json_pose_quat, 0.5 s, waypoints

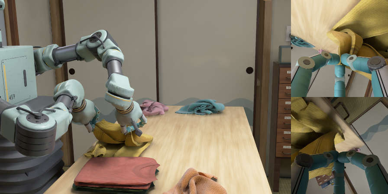R 339 94 933, 1 77 -64, -36 60 71, 0, tips 0 -10 144, 5 2 142, -6 3 143. L 506 82 933, 0 77 -64, -47 -57 -68, 2, tips 0 11 143, 8 -3 142, -8 -4 142. Base. Camera 796 -1118 1290, -20 96 -20, 98 19 -3
{"right": {"position": [0.339, 0.094, 0.933], "rotation": [0.081, -0.164, 0.891, 0.416], "gripper": 0.000, "thumb": [0.000, -0.010, 0.144], "index": [0.005, 0.002, 0.142], "middle": [-0.006, 0.003, 0.143]}, "left": {"position": [0.506, 0.082, 0.933], "rotation": [0.410, -0.880, 0.220, 0.101], "gripper": 0.002, "thumb": [0.000, 0.011, 0.143], "index": [0.008, -0.003, 0.142], "middle": [-0.008, -0.004, 0.142]}, "base": [0.000, 0.000, 0.000]}

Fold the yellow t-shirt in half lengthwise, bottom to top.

{"right": {"position": [0.338, 0.080, 0.925], "rotation": [0.077, -0.169, 0.892, 0.412], "gripper": 0.011, "thumb": [0.000, 0.007, 0.133], "index": [-0.014, -0.007, 0.128], "middle": [0.015, -0.009, 0.127]}, "left": {"position": [0.505, 0.067, 0.925], "rotation": [0.413, -0.878, 0.220, 0.101], "gripper": 0.004, "thumb": [0.000, -0.003, 0.135], "index": [-0.011, 0.007, 0.128], "middle": [0.012, 0.007, 0.128]}}
